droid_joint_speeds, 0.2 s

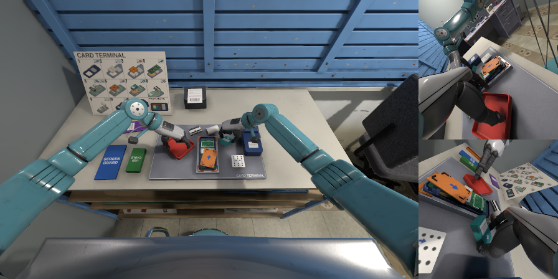R joints 43 18 -42 71 61 -62 -41, 528 -85 34, 1 3 -100, 41 91 3, 19, tips 16 24 124, 16 71 125, 7 45 63. L joints 45 32 -47 85 80 -73 -58, 461 129 71, 0 -2 -100, -1 100 -2, 46, tips 15 -5 124, 15 -88 126, 6 -44 74. Torso joints 373. Base. Head 0 54. Camera 119 0 599, 58 0 -81, 0 -100 0

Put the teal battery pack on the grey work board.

[0.01, 0.00, 0.00, 0.02, 0.00, -0.01, 0.02, 0.95, 0.000, 0.000, 0.000, 0.000, 0.000, 0.000, 0.000, 0.000, 0.000, 0.00, 0.00, 0.00, 0.00, 0.00, 0.00, 0.00, 0.52, 0.000, 0.000, 0.000, 0.000, 0.000, 0.000, 0.000, 0.000, 0.000, 0.000, 0.000, 0.000, 0.00, 0.00, 0.00]
